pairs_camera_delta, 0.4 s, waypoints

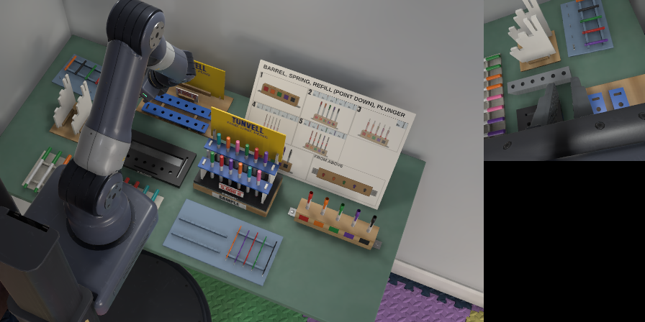R -293 -195 1879, -63 17 75, 37 -79 48, 20. Base. Camera 1689, 4 -51 -86

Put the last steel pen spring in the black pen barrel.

position x=-78 y=-8 z=+122 rotation rx=+0.3 ry=-4.1 rz=-8.5 | base forward=+0 left=+0 turn_left=+0.0
